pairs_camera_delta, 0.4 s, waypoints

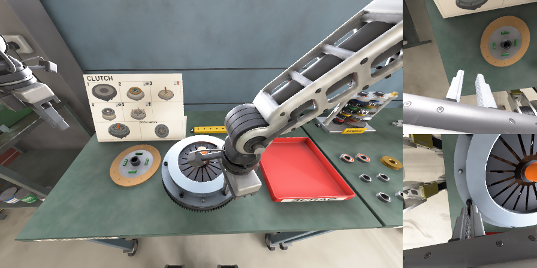R 72 141 354, 0 71 70, -25 -68 69, 5. L -419 -29 393, 0 71 70, 94 24 -25, 24. Base. Head 0 45. Camera 491, 0 -71 -71

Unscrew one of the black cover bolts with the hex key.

R: position x=-1 y=-6 z=-5 rotation rx=+0.0 ry=-5.7 rz=-5.7 grip=-5 | L: position x=+0 y=+0 z=+0 | base forward=+0 left=+0 turn_left=+0.0
